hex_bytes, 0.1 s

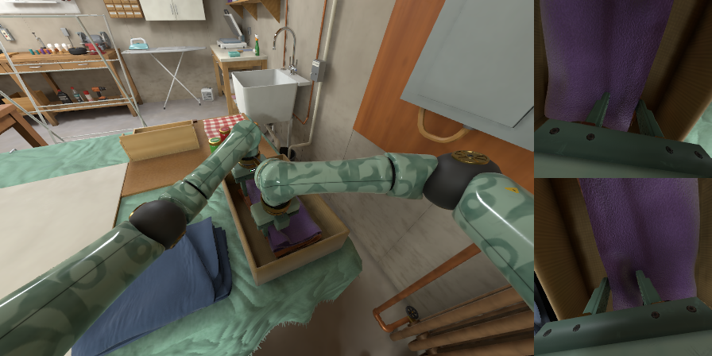R 20 451 291, 0 99 11, 91 -5 42, 46. L -48 452 442, 4 100 1, -91 4 -41, 46. Base. Head 0 42. Camera 1299, 0 67 74, 100 0 0

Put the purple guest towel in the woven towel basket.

8057DC7E282480E8058357FF81D7E57D3804803822800800800800800
